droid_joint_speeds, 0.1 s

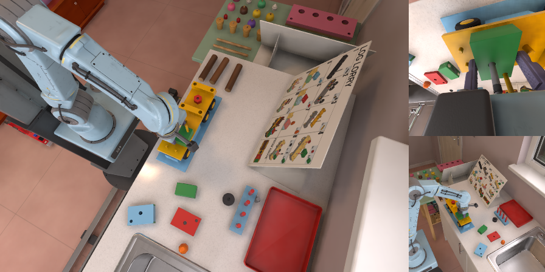R joints -19 15 -18 115 -10 60 160, 470 27 103, 0 1 -100, -2 100 1, 63. Torso joints 484. Base. Camera 709 -151 769, -21 32 -92, 90 42 -6

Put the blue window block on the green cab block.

[-0.01, -0.08, -0.03, -0.07, -0.09, 0.18, -0.04, 0.00, 0.002, 0.000, 0.000, 0.00]
